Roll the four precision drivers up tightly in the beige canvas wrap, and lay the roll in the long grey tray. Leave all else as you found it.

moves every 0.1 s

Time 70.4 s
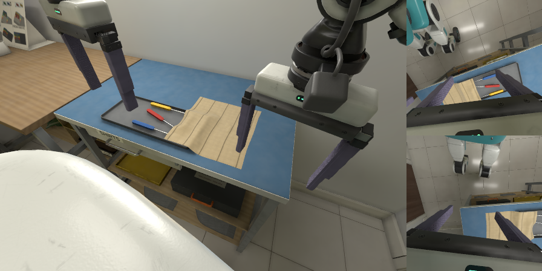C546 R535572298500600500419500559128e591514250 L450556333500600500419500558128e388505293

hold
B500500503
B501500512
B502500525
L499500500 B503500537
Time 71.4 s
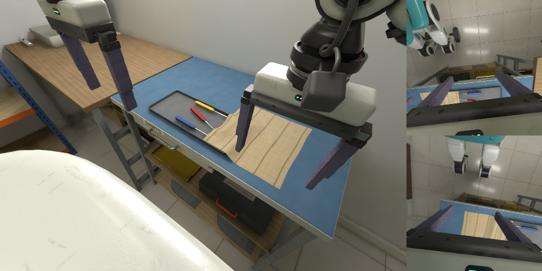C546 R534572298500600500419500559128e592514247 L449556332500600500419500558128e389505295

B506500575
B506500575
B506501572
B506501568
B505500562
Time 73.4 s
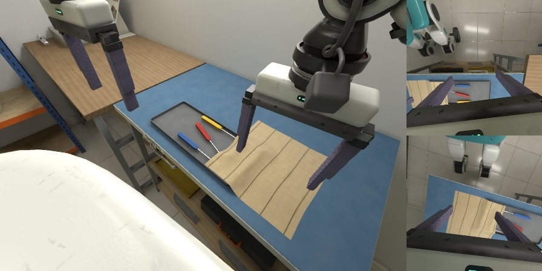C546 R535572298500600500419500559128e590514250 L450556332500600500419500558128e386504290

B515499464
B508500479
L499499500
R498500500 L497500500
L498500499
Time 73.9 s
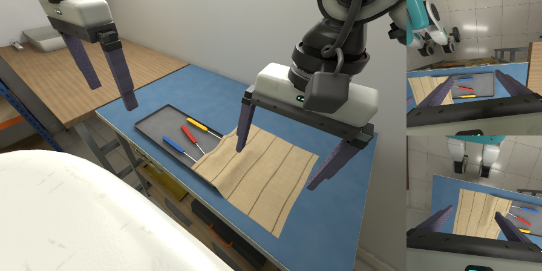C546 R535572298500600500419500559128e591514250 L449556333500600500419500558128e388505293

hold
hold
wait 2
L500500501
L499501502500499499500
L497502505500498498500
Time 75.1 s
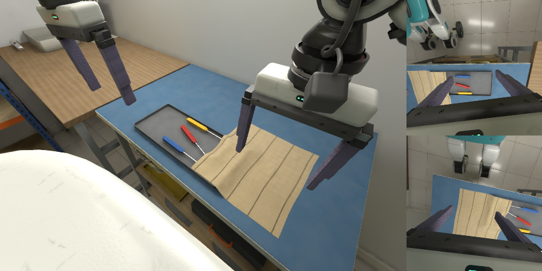C546 R535572298500600500419500559128e591514250 L445560340511599499416510553128e383516294

L493513518499498494500e496524507
L495517519498498495500e498526510
L497519521498498495500e501526513
L500520522498499496500e503524514
L502521521499501497500e506524517
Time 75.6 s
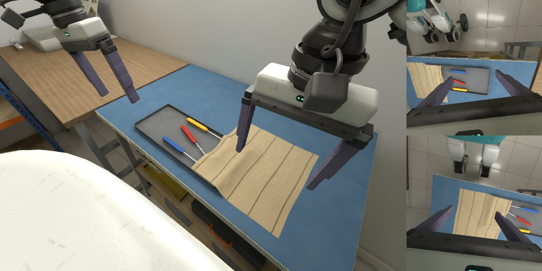C546 R535572298500600500419500559128e591514250 L443570352521598495416521550128e384530301

L505521521499502499500e509522519
L508520521499503500500e511517520
L509519521500503502500e514513521
L509516521501504503500e516510521
Re500499499 L509512521501504504500e517506520
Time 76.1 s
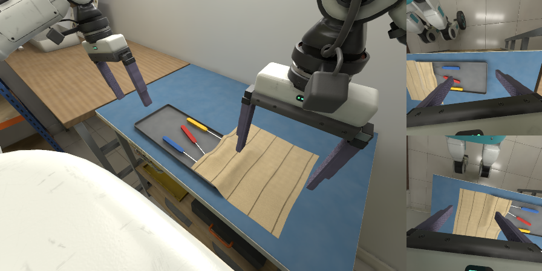C546 R535572298500600500419500559128e591514250 L447580362520598493419520555128e390537311

L509509520502504505500e517502519
Re500499499 L508505521503504506500e518497518
L505504519503504507500e517495514
L503499518504503507500e514494511
L502498515503503506500e513493510
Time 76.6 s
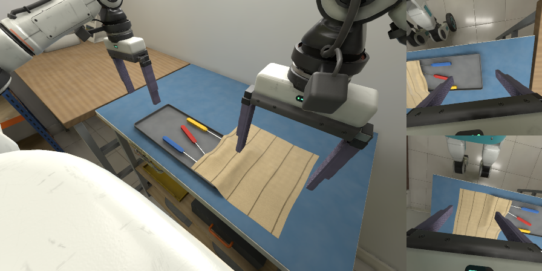C546 R534572298500600500419500559128e591513250 L451582374507600496422508562128e401535321

L501497513503502505500e511491508
L500497511503502504500
L499496508502501503500
L499498505501501503500
L500499503
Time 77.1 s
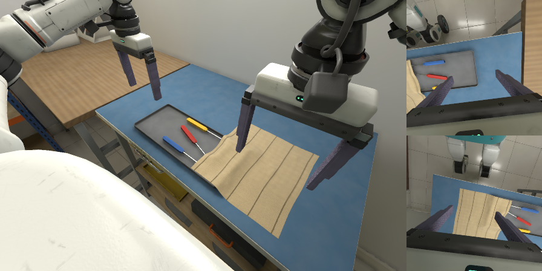C546 R535572298500600500419500559128e591513250 L450581378500600499423501564128e404533323

L500500500501500500500
L500500500
L500500500
hold
R504503499500509500472 L500507500500500500460
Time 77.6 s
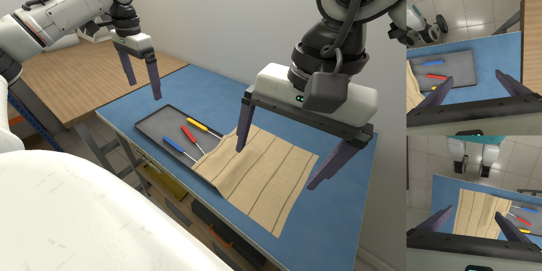C546 R534572298500600500419500559128e591513250 L451580378500600500423500564128e403533323

R509509498500525500500 L500519500500500500460
R516515497500536500500 L500531500500500500460
R522521496500540500500 L500541500
R525525496500540500500 L500541500500500500460
R526527495500540500500 L500532499500500500460
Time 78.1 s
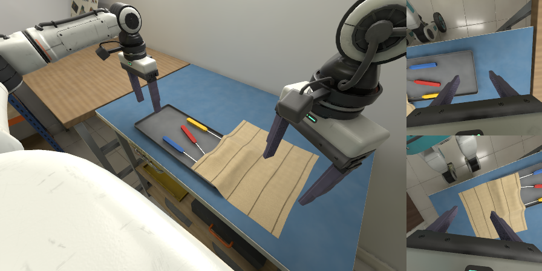C546 R544581297500600500470500595100e598515245 L450598378500600500423500564082e402537322

R524529496500539500500 L500520500500500500460
R519532496500539500500 L500508500500500500465
R514533497500540500500
R508532498500540500500
R504527499500534500500 L500500500
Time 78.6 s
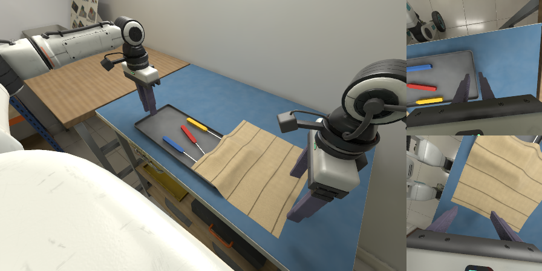C546 R553598295500600500545500590100e604522241 L450603378500600500423500564026e401538322

R501521500500524500500
R499513500500514500500
hold
R500501500500501500500
R500500500
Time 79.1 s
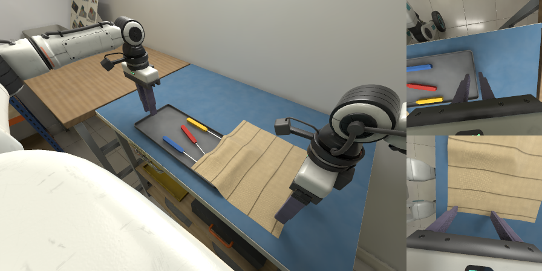C546 R554605295500600500565500576100e605524241 L451603378500600500423500564026e402538322

hold
R500500500 L499501500
R500503500 L498503501
R500505500 L497504501e499497499
R500505500 L498505501
R500505500 L499505501
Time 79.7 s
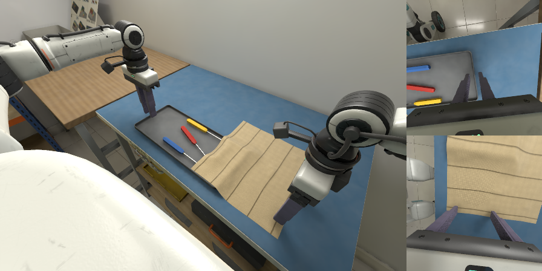C546 R554607295500600500565500576100e605526242 L450606379500600500423500564026e401538321

R500506500 L500506500
R500505500 L500506500
R500505500 L500506500
R500506500 L500505500
R500506500 L500505500
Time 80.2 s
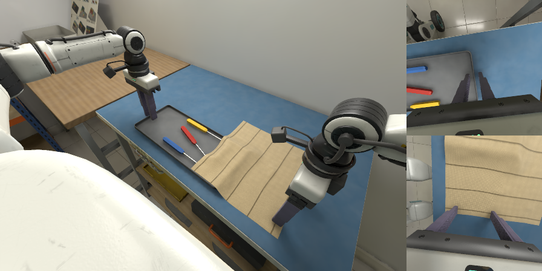C546 R554610295500600500565500576100e605527242 L450609379500600500423500564026e401539322

R500500500 L500499500
hold
hold
hold
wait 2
R500501500 L500499500500500500474
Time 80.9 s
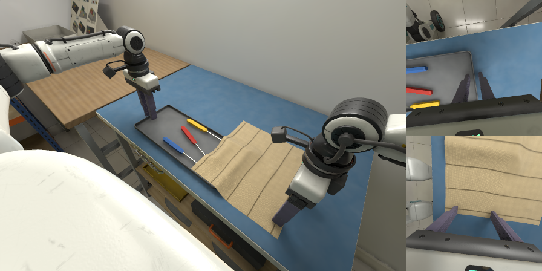C546 R554610295500600500565500576100e604527242 L449608379500600500423500564026e401539321

R500502500501500500500
L500499500500501499500
hold
L500500500500500500500
hold
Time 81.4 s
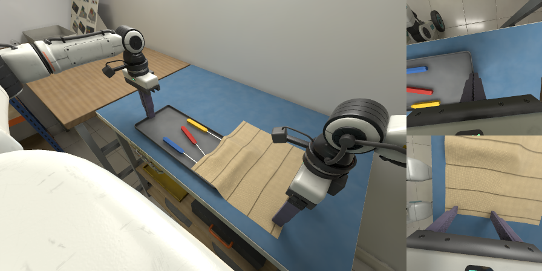C546 R554610295500600500565500576100e605527242 L449608379500600500423500564002e401539321

hold
L498500503
L495500505
L490500509
L485500512
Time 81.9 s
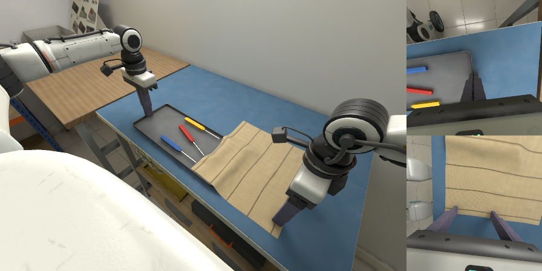C546 R554610295500600500565500576100e605527242 L446608381500600500424500564002e401539321

L482500516
L480500518
L478500519
L477500520
L478500520
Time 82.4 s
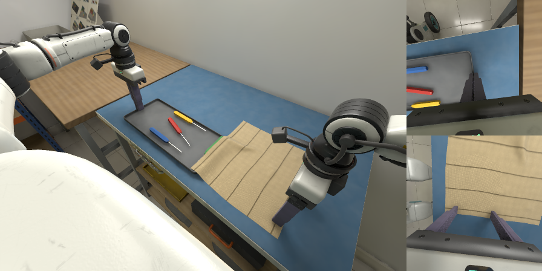C546 R554610295500600500565500576100e605527242 L433608392501600499424501565002e404539324

L479500519
L481500517
L484500514
L489500510
L494500506501500501524
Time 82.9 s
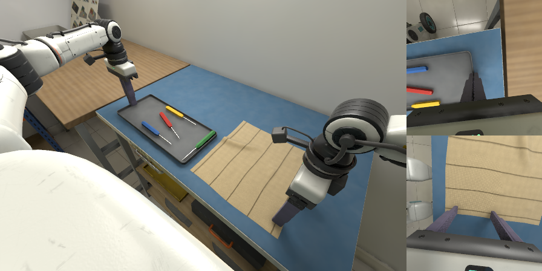C546 R554610295500600500565500576100e605527242 L426608399500600500424501564002e407539326

L497500503
L499500501500500500500
hold
hold
hold
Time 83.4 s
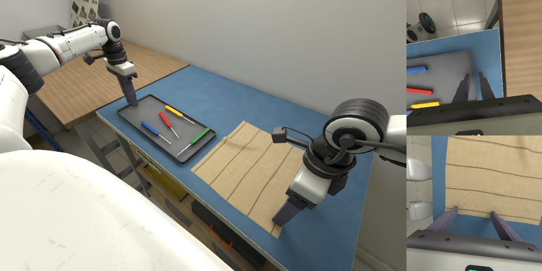C546 R554610295500600500565500576100e605527242 L426608399500600500424500565026e408539326

hold
hold
hold
R500489500 L500485500
R501475499 L503470499500500500516
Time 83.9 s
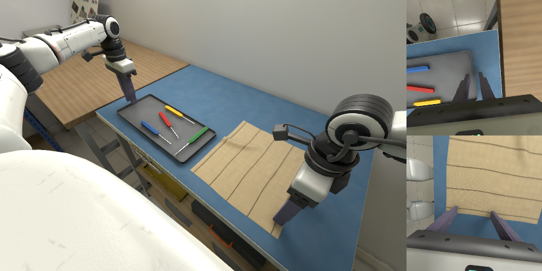C546 R554606295500600500565500576100e605526241 L426604399500600500424500565026e408539326

R506464492 L513463493
R512461483500499500460 L524465486e497489497
R521468474500499500460 L534477480e496492497
R527478467500500500460 L542491475500499500500e497496498
R528483464 L546498473
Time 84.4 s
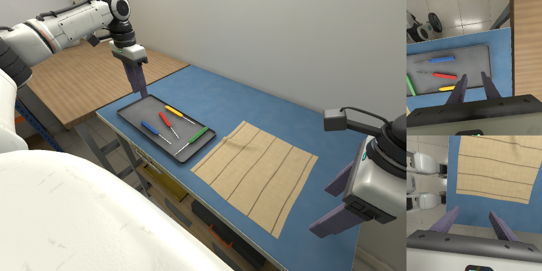C546 R564590282500600502565499576081e613518227 L443591389500600501423499564042e406535325

R529485462499500500460 L547500473
R529485462498500500460 L547501474
R529485463499500500464 L547500474499499500500
R528486464e510500452 L547500473
R527487466e506500455 L547500473
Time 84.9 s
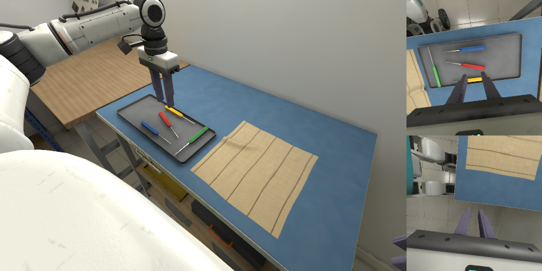C546 R581581260499600502564499577024e622518196 L472591373499600500422499563042e413534329

R521489472 L546500474
R515492481 L546501474
R508496490 L546501474499499499500
L545503474e526497510
L540512477e526500509
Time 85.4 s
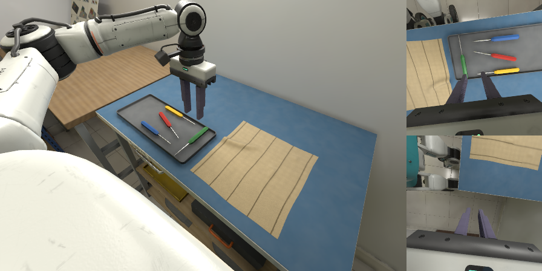C546 R585579255500600501564500577024e623519189 L495593361500600500422500562042e424534334

L533521482e522505507
L519525489e513507504
L507523496
L501514500
hold
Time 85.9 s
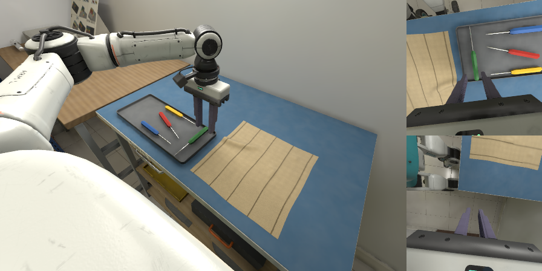C546 R585579255500600501564500576024e623519189 L502603357500600500422500562042e430537336

hold
hold
L499500500
L497502500
L495503501500501500500
L496504501500502500500
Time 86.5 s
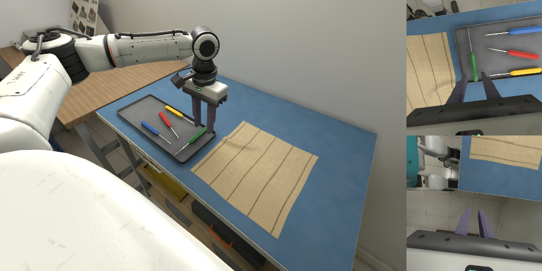C546 R585579255500600501564500576024e623519189 L500604357500600500422500563042e429537336

L498505501
L500506500
L500506500
L500505500
L500505500
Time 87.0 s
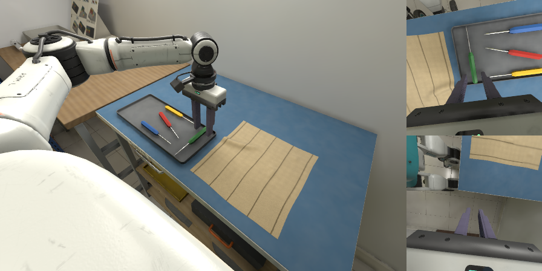C546 R585579255500600501564500576024e623519189 L500607357500600500423500564042e428538336

L500506500
L500506500
L500504500
hold
hold
L500500500500500500460
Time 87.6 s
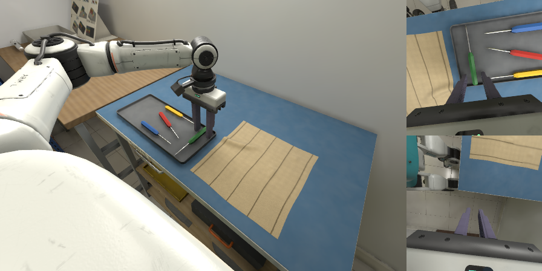C546 R585579255500600501564500576024e623519189 L500609357500600500423500564042e428539336

L500500500500500500460
L500500500500500500460
L500500500500500500460
hold
hold
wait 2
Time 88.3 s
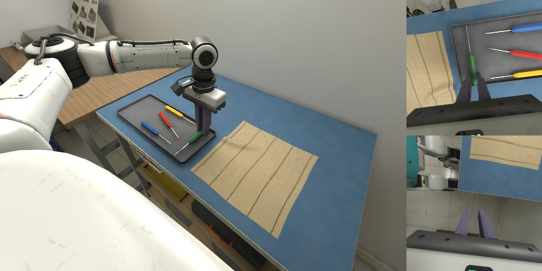C546 R585579255500600501564500576024e623519189 L500609357500600500423500564015e428539336

L501484500
L503469497500501500500
L511465485500509500500
L519471472500518500500
L526484462500526501500e520489504
